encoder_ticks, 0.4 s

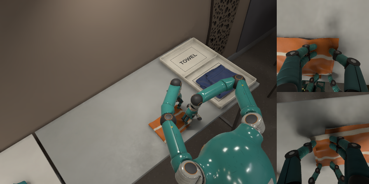R joints 97 61 -67 125 79 -86 -4, 434 -108 832, 13 7 -99, -1 100 7, 33, tips 0 -26 145, 12 25 146, -12 25 146. L joints 117 8 -77 37 -87 93 -36, 558 -100 826, -11 6 -99, 0 -100 -6, 31, tips 0 24 146, 12 -23 147, -12 -23 147. Torso joints 385. Base. Camera -257 657 2367, 55 -32 -77, -57 -82 -7
3157,2743,1284,3472,2951,1072,1999,33,0,-26,145,12,25,146,-12,25,146,3384,2133,1177,2469,1059,3110,1640,31,0,24,146,12,-23,147,-12,-23,147,385,0,0,2048

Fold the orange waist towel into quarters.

3155,2741,1281,3471,2947,1072,2000,34,0,-26,146,12,25,146,-12,25,146,3382,2132,1177,2468,1058,3108,1639,30,0,25,145,12,-23,147,-12,-24,147,385,0,0,2048
